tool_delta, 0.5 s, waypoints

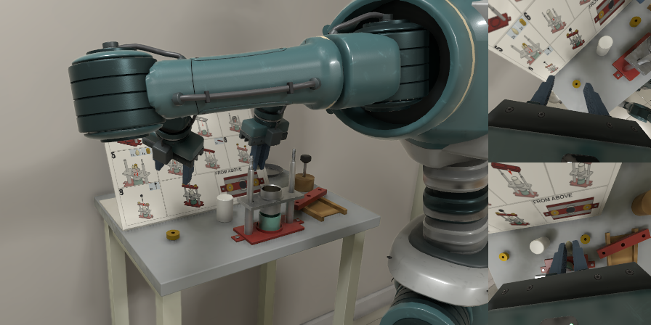R 44 347 1016, -14 97 19, 80 -1 60, 13. L -136 309 848, -9 83 54, 89 32 -34, 56. Base. Camera 473, 1 32 95, 100 -3 0

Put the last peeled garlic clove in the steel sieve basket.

R421470440498513506498 L500500500 B499500500
